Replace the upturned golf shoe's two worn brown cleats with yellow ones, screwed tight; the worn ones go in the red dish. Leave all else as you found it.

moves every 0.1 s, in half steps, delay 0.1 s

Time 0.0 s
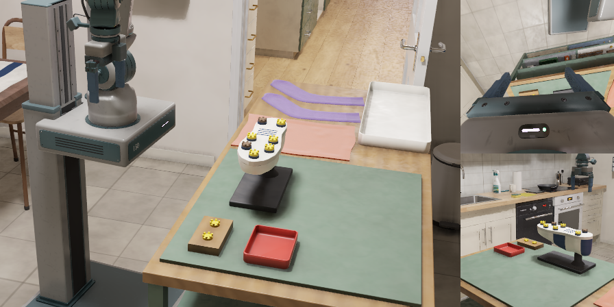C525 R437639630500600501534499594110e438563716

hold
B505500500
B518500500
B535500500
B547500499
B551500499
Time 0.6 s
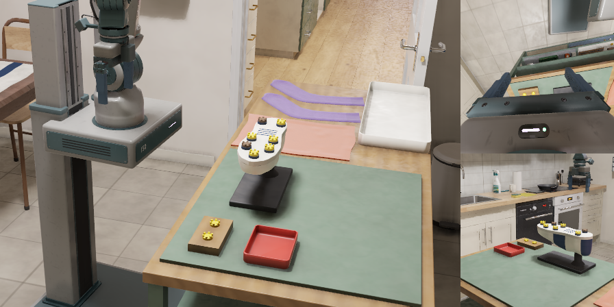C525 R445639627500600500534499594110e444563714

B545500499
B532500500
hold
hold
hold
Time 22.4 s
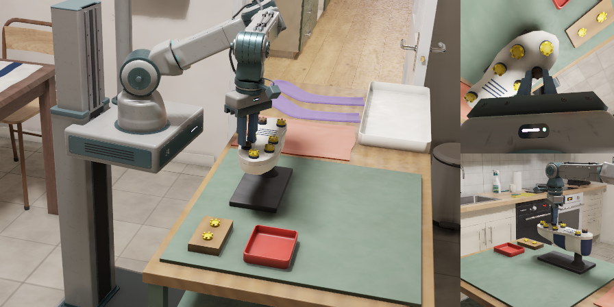C525 R519667629500600500441500419021e528610716

R500500500502380501500
R500500500502380501500e473456499
R500500500500378500500
R500500500500380500500
R500500500500380500500e464454496
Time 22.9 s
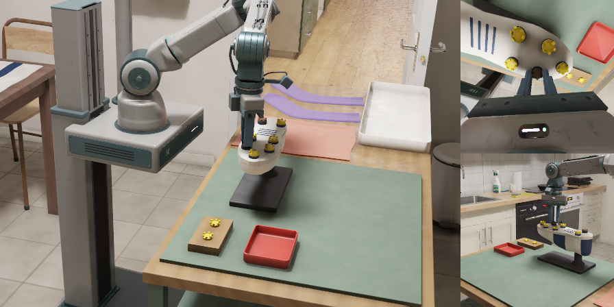C525 R519667629500600500540500408021e520598716

R500500500500380500500
R500500500499378502500e463460492
R500500500501378502500
R500500500502380501500
R500500500502380501500e456462486
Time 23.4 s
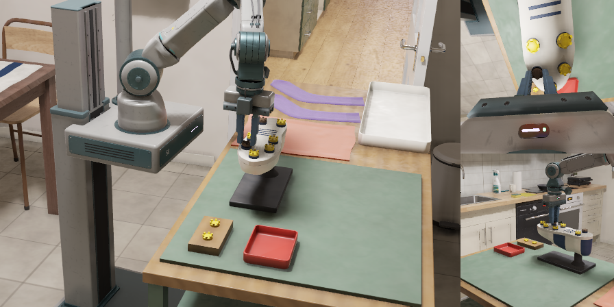C525 R519667629500600500599500489021e510587713

R500502500500380500500
R500502500499380502500
R500502500500380500500e459470483
R500502500502380501500
R500502500499380502500
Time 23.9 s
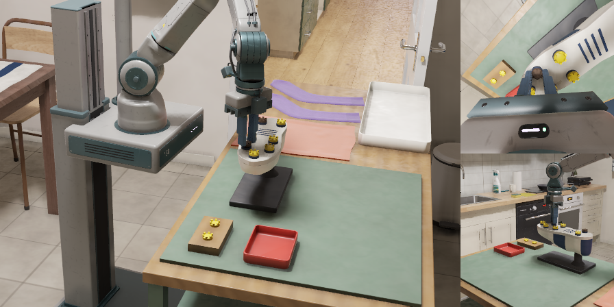C525 R519667629500600500560500580021e499579709

R500502500499378502500e463478484
R500500500500378500500
R500500500499380502500
R500500500500380500500e469486483
R500498500500380500500
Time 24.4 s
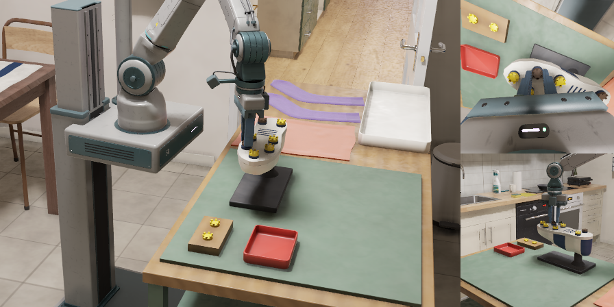C525 R519667629500600500470500595021e491575705

R500498500499380502500
R500498500500380500500
R500496500500380500500e475492487
R500496500500384500500
R501496498500404500500
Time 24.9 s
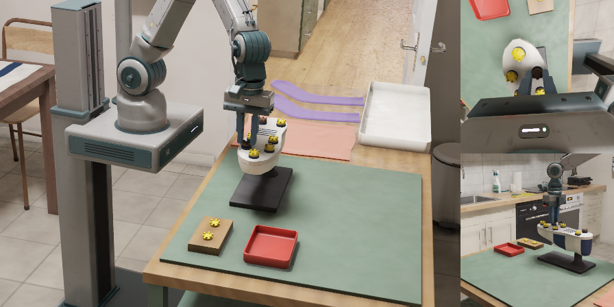C525 R519667629500600500402500522021e484572701

R501496498500432500500
R500500500500464500500
R499500502500486500500
hold
hold
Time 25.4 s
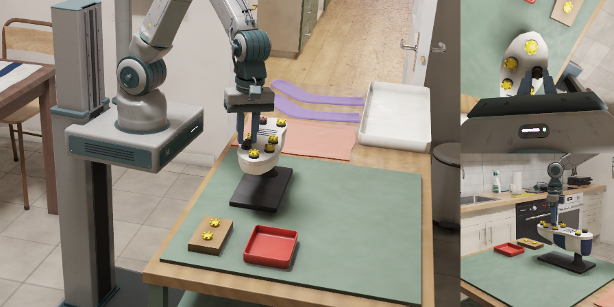C525 R519666629500600500402500480021e481571700

hold
R501480498500502500500
R503464488500504500500
R515460452500506500500
R528474414500508500500
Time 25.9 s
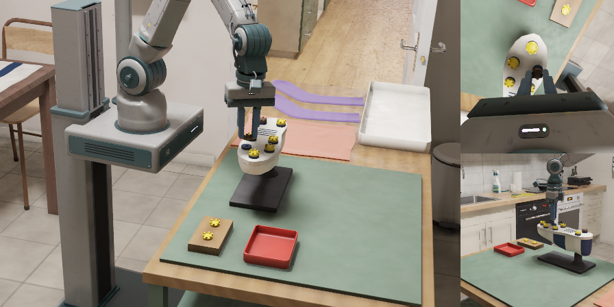C525 R520660626500600500402500482021e481572699

R537502388500508500500e560560425
R535528387500508500500
R532558397498508499500
R530578407498508499500
R527592416498508499500
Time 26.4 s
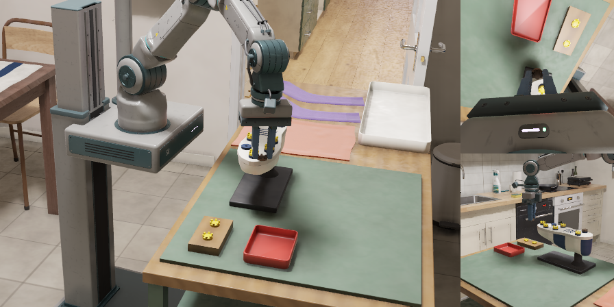C525 R528667602500600500401500489021e493586682

R526596420498508499500
R524600426498508499500
R521598431498508499500
R515582452499508498500e515578454
R509558475
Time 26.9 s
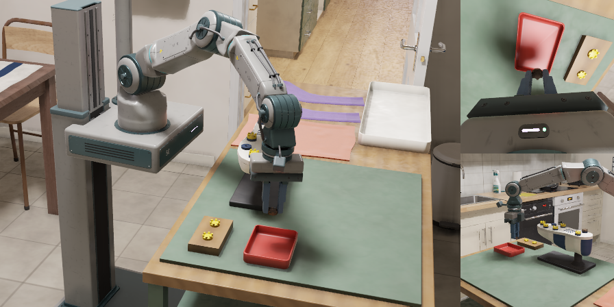C525 R534690583499600500400499495021e499609663

R504530493
R501510498500502500500
R498502499
hold
hold
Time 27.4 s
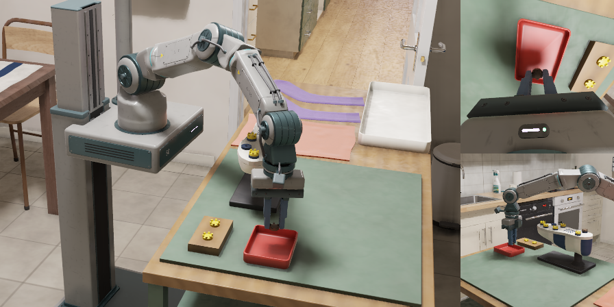C525 R535696581500600500400500498021e500616659

R500508500
R500518500
R501532502
R501538502
R501536502
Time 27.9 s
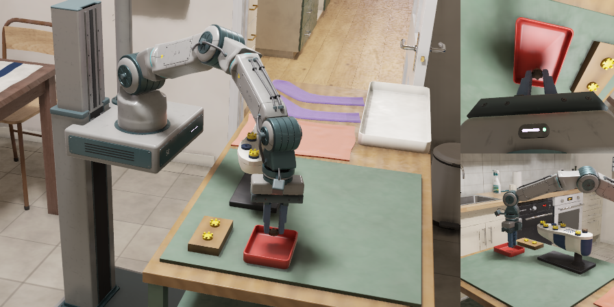C525 R535701582500600500400500498021e501618659

R502526501500500500510
R502512501500500500509
hold
hold
hold
hold
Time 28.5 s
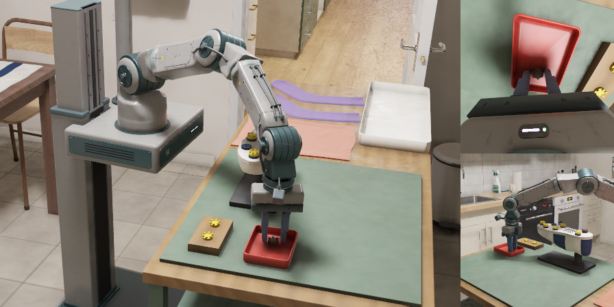C525 R535705582500600500400500498030e502619658

R500482500500504500500
R493464502498512499505
R468450512498518499500
R435454524500522500500
R411468532500522500500e478424535
R399486537500524500500e476430535
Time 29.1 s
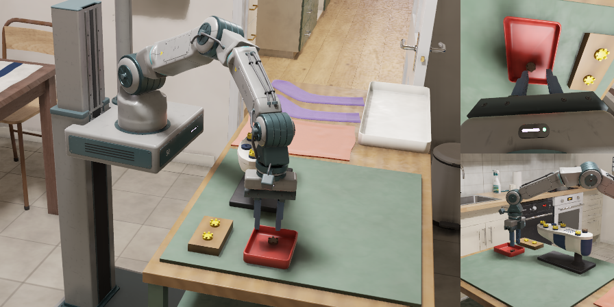C525 R527696585500600500401500511035e498606664

R398498539502524501500e475440531
R401500537502522501500
R420502528500520500500
R445502520500516500500
R475500510
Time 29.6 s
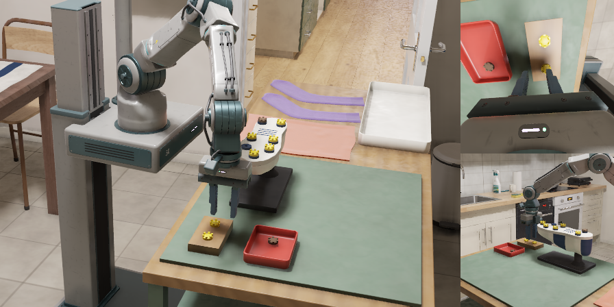C525 R505695592501600500404501528035e492595669

hold
hold
R500500500
hold
R500504500500500500497
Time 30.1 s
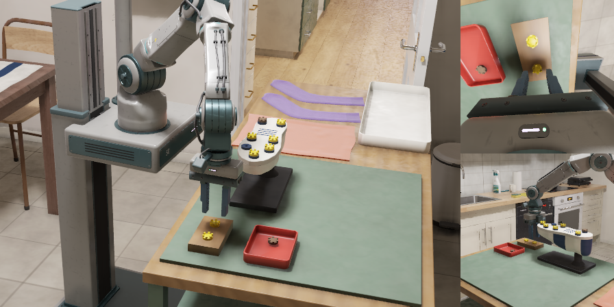C525 R502695593500600500405500531035e491594670

R500508500
R502518501
R502528501
R502530501
R500524500
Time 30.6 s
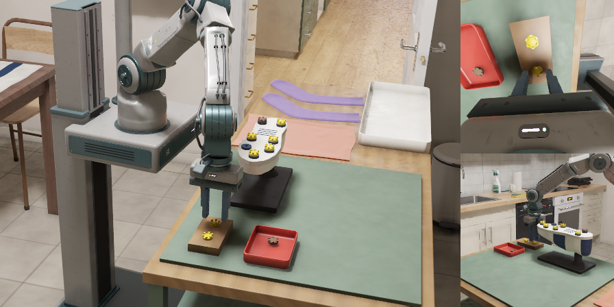C525 R502700594500600500405500531032e492595669

R500514500
hold
hold
R500500500499500502468
hold
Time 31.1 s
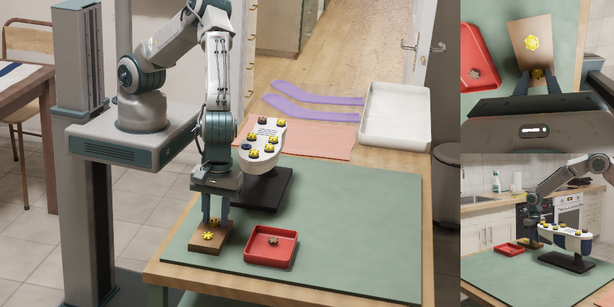C525 R502702594500600500405500531021e492597668

R500500500
hold
hold
hold
R500480500500494500500
R501458502500486500500
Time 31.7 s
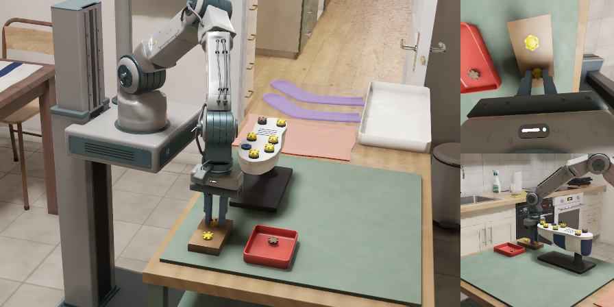C525 R502702594499600500405500531021e493597668

R505426512501478498500
R512406524502474501500
R518392534500472500500
R522390541500472500500
R522392548500472500500
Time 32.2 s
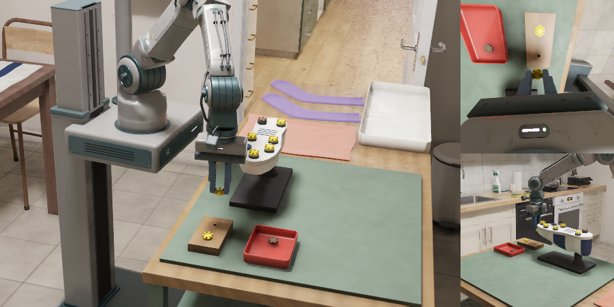C525 R505678600500600499400500508021e486584678

R523398552502472501500
R532416567502470501500
R540436581502470501500
R546464596502470501500
R548486596500472500500
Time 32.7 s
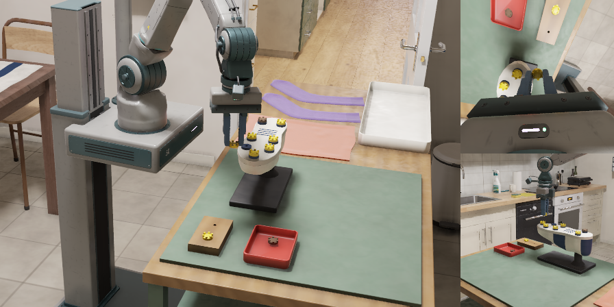C525 R512660615500600500401500485021e480574690

R538506575500476500500
R524512548500482500500
R511510522502490501500
hold
hold
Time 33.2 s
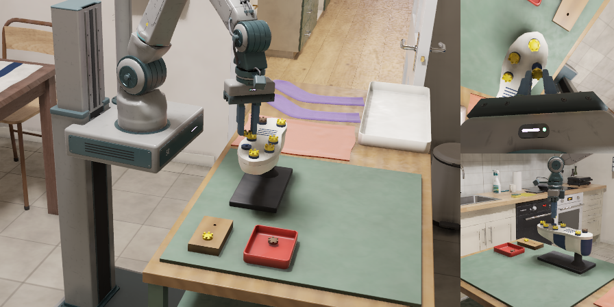C525 R519661629500600500405500470021e477570700

hold
R500506500500498500500
R500510500500496500500
R499518502500494500500
R499522502
R499522502500496500500
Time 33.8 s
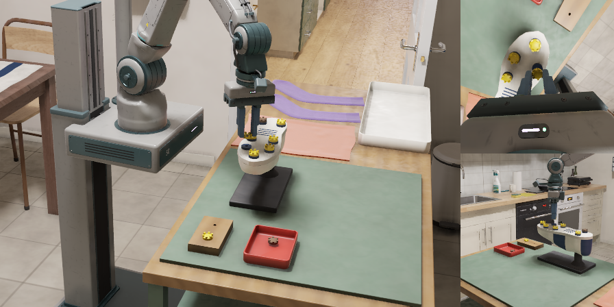C525 R519663629500600500406500467021e478570699

R498516501500496500500
R498512499
R500510500
R500508500
hold
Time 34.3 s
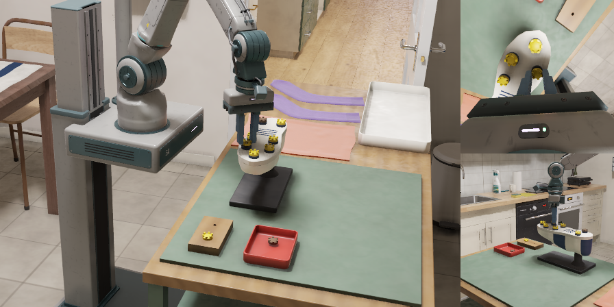C525 R519667629500600500406500465021e478571698

hold
R499502502500546500500
R501504502500592500500
R502504501500620500500e525508515
R502502501500622500500
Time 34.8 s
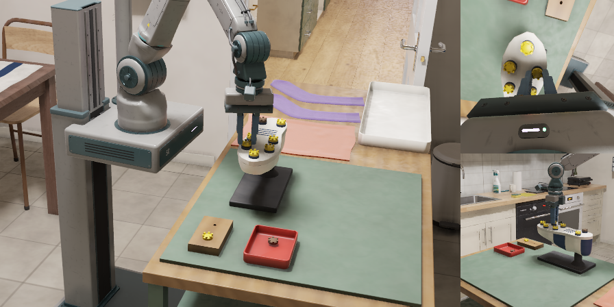C525 R519667629500600500400500504021e479571699

R502502501500622500500
R500502500501622498500e527508516
R500502500501622498500
R500502500500622500500
R500502500500622500500
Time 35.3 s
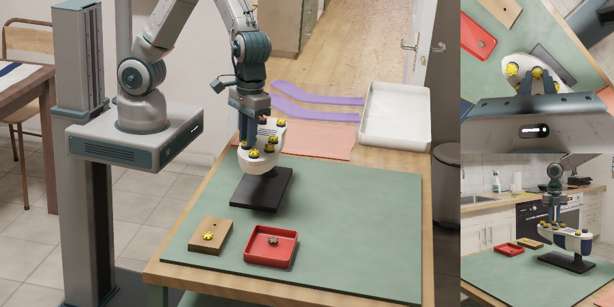C525 R519667629500600500454500589021e486573703

R500502500500622500500e533512517
R500502500498620499500
R500502500498620499500
R500502500500622500500e540520519
R498502499500622500500
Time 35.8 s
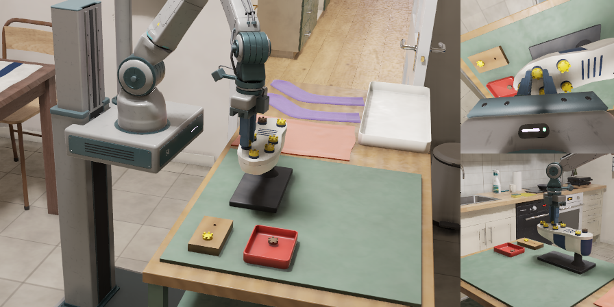C525 R519667629500600500553500584021e493576706

R498502499500622500500
R498502501500620500500e544528520
R498502501500622500500
R498502501500622500500
R498502501500622500500e545538516
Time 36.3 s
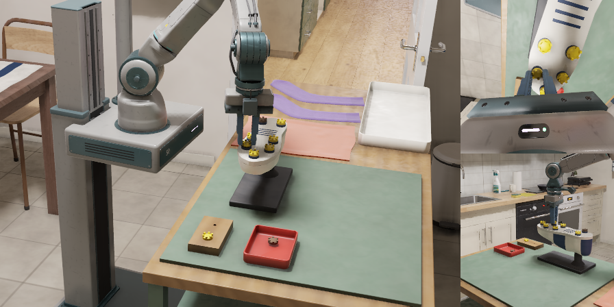C525 R519667629500600500600500495021e504582711

R499502502500620500500
R499502502500620500500
R499502504500622500500e546544515
R499502504500622500500
R499502504500622500500e542550512
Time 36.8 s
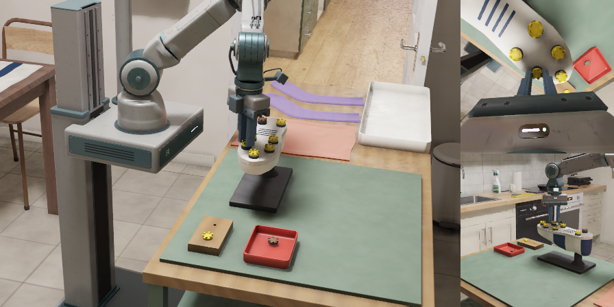C525 R519667629500600500546500411021e514592715

R499502504498620499500
R499502504498620499500
R499500504500620500500e536550506
R499500504500622500500
R501500504500622500500
